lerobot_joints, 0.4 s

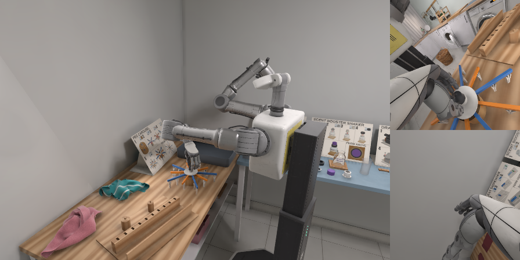R joints 90 10 47 131 -54 -98 65, 441 -543 654, 95 -30 8, -24 -88 -42, 104, tips 9 -10 133, 25 112 135, 7 113 135, -11 113 131. L joints 85 29 -98 71 -62 97 32, 529 72 121, 0 1 -100, 93 -37 0, 41, tips 14 -22 134, 25 -80 135, 6 -80 136, -11 -81 132. Torso joints 774. Base. Camera -325 1138 893, 57 -74 -36, -79 -61 0
{"right_j1.pos": 90.3, "right_j2.pos": 10.1, "right_j3.pos": 47.3, "right_j4.pos": 130.8, "right_j5.pos": -54.3, "right_j6.pos": -97.9, "right_j7.pos": 64.7, "right_grip.pos": 100, "right_thumb_x.pos": 8.8, "right_thumb_y.pos": -10.0, "right_thumb_z.pos": 133.1, "right_index_x.pos": 24.9, "right_index_y.pos": 112.3, "right_index_z.pos": 134.9, "right_middle_x.pos": 6.5, "right_middle_y.pos": 112.7, "right_middle_z.pos": 135.3, "right_ring_x.pos": -11.4, "right_ring_y.pos": 113.1, "right_ring_z.pos": 131.3, "left_j1.pos": 85.1, "left_j2.pos": 29.2, "left_j3.pos": -97.8, "left_j4.pos": 70.8, "left_j5.pos": -62.3, "left_j6.pos": 97.1, "left_j7.pos": 31.7, "left_grip.pos": 40, "left_thumb_x.pos": 13.9, "left_thumb_y.pos": -22.2, "left_thumb_z.pos": 134.1, "left_index_x.pos": 25.2, "left_index_y.pos": -79.8, "left_index_z.pos": 135.3, "left_middle_x.pos": 6.5, "left_middle_y.pos": -79.6, "left_middle_z.pos": 135.6, "left_ring_x.pos": -11.3, "left_ring_y.pos": -80.7, "left_ring_z.pos": 131.6, "t1.pos": 773.8, "forward.pos": 0.0, "left.pos": 0.0, "turn_left.pos": 0.0}

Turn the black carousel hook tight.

{"right_j1.pos": 90.2, "right_j2.pos": 10.1, "right_j3.pos": 47.3, "right_j4.pos": 130.9, "right_j5.pos": -54.3, "right_j6.pos": -97.9, "right_j7.pos": 64.7, "right_grip.pos": 100, "right_thumb_x.pos": 8.8, "right_thumb_y.pos": -9.9, "right_thumb_z.pos": 133.1, "right_index_x.pos": 24.9, "right_index_y.pos": 112.2, "right_index_z.pos": 134.9, "right_middle_x.pos": 6.5, "right_middle_y.pos": 112.7, "right_middle_z.pos": 135.4, "right_ring_x.pos": -11.4, "right_ring_y.pos": 113.0, "right_ring_z.pos": 131.4, "left_j1.pos": 77.6, "left_j2.pos": 41.4, "left_j3.pos": -92.4, "left_j4.pos": 78.4, "left_j5.pos": -51.3, "left_j6.pos": 75.3, "left_j7.pos": 70.6, "left_grip.pos": 40, "left_thumb_x.pos": 14.2, "left_thumb_y.pos": -22.3, "left_thumb_z.pos": 134.0, "left_index_x.pos": 24.8, "left_index_y.pos": -79.2, "left_index_z.pos": 135.4, "left_middle_x.pos": 6.5, "left_middle_y.pos": -79.6, "left_middle_z.pos": 135.6, "left_ring_x.pos": -11.3, "left_ring_y.pos": -80.7, "left_ring_z.pos": 131.6, "t1.pos": 773.9, "forward.pos": 0.0, "left.pos": -0.1, "turn_left.pos": 0.0}
